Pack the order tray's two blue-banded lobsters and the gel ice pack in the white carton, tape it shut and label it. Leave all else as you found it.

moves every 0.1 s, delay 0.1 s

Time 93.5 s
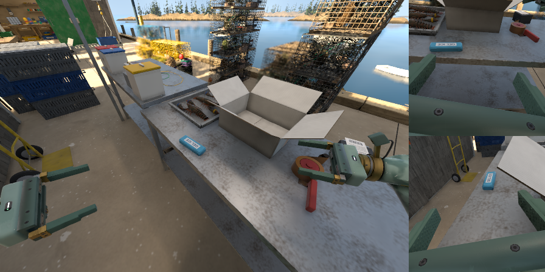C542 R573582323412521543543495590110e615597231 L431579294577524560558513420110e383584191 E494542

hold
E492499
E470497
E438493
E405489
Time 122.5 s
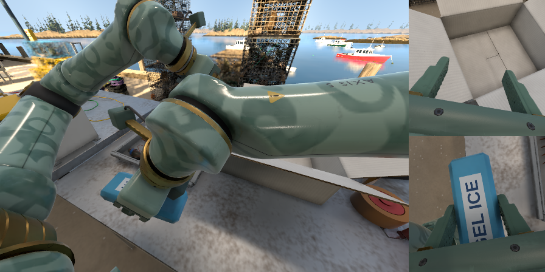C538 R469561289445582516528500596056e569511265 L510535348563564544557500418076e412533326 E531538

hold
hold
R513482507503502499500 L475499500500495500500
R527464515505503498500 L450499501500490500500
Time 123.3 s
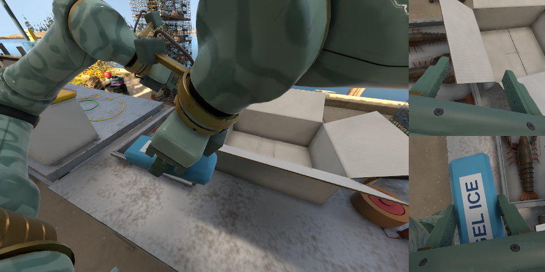C538 R482545296449582525532491594056e578503258 L488535349556564553569500428076e394535315 E531538

R547489530506502498500e524500486
R546496530506501498500
R546501530506501497500
R546502529506501497500
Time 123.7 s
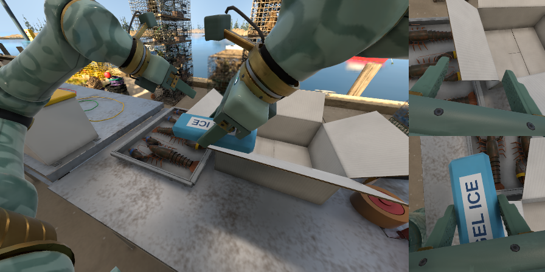C538 R504540311452581535533480592056e588504252 L485535349554564554571500429076e392535313 E531538

R546502529506501498500
R546502529506501498500
R546502529506502498500
R545502529505502498500
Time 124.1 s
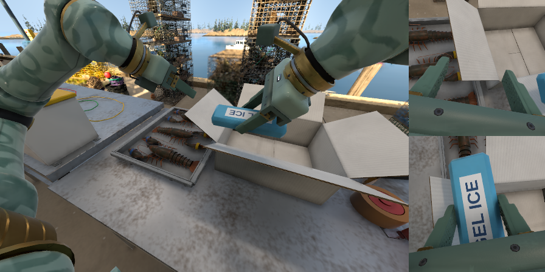C538 R522541322455579541533472590056e597509249 L485535349554564554571500429076e392535313 E531538

R546501530506501498500
R546502530506501498500
R546502530506501497500
R546502529506501497500
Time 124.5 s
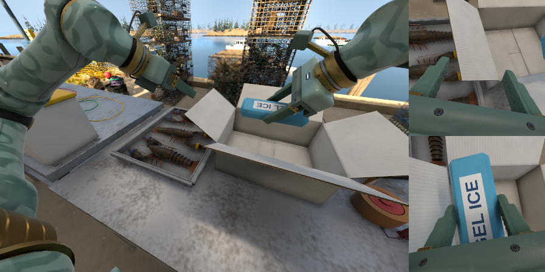C538 R545542337458576549534463586056e601514248 L485535349554564554571500429076e392535313 E531538

R544506527505502498500
R542513525503502498500
R535524520500502498500
R527533513497502497500
